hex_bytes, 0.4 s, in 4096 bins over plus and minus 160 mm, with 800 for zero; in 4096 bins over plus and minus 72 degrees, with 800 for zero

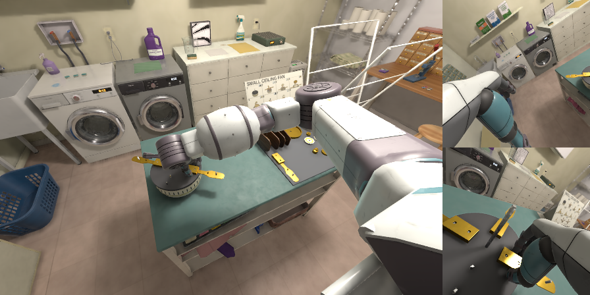R -124 576 435, 3 100 -2, 23 1 97, 36, tips 22 29 154, 30 85 154, 6 86 155. L -592 130 60, 0 100 0, 42 0 -91, 119, tips 21 14 152, 30 -130 154, 6 -130 154. Base. Head -25 46. Camera 687, 0 72 69, 100 0 0

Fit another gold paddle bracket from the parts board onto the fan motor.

8008008008008008009D47F48058007F38347FE800800800800800800800800800000800800800800800800800800800800800800800800
